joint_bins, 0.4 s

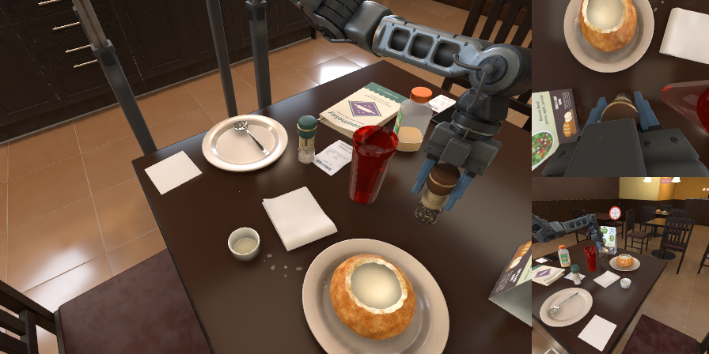R joints -50 50 59 67 -62 -89 70, 920 152 132, 10 -35 -93, -96 -27 0, 48. Torso joints 447. Camera 1096 -274 592, -62 30 -73, 51 86 -7

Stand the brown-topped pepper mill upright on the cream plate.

131 119 138 172 127 109 117 105 127
